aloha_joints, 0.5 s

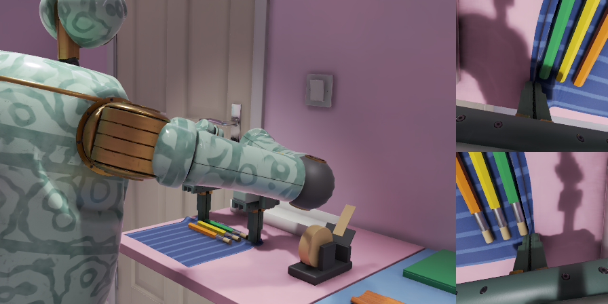R joints 87 25 -80 94 113 -114 15, 526 -92 13, -1 0 -100, 100 0 -1, 2. L joints 89 26 -83 94 114 -112 14, 529 98 13, 0 0 -100, -100 -2 0, 2. Torso joints 215. Base. Camera -295 -891 414, 66 73 -18, 74 -67 3
[1.559, 0.450, -1.451, 1.636, 1.982, -1.950, 0.249, 0.02, 1.522, 0.435, -1.401, 1.635, 1.978, -1.995, 0.264, 0.02, 0.215, 0.000, 0.000, 0.000]

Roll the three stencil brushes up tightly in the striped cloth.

[1.589, 0.444, -1.448, 1.611, 2.030, -1.973, 0.236, 0.32, 1.517, 0.435, -1.403, 1.633, 1.976, -1.993, 0.261, 0.00, 0.214, 0.000, 0.000, 0.000]
